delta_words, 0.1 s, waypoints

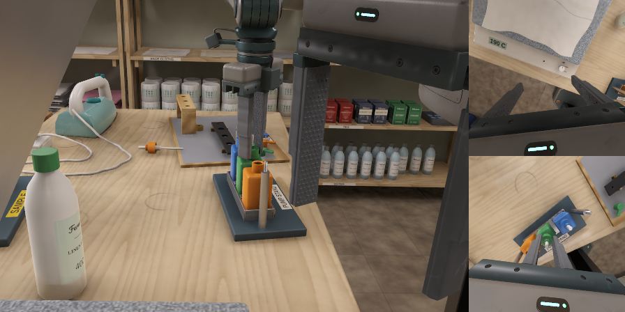R 40 298 805, 0 100 0, 59 0 81, 29. L 101 169 297, 0 100 0, -51 0 86, 128. Base. Camera 1278, 1 36 93, 100 -3 0

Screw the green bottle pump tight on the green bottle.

R right 1 cw 33 close 8 L right 0 tipaway 0 B500500500
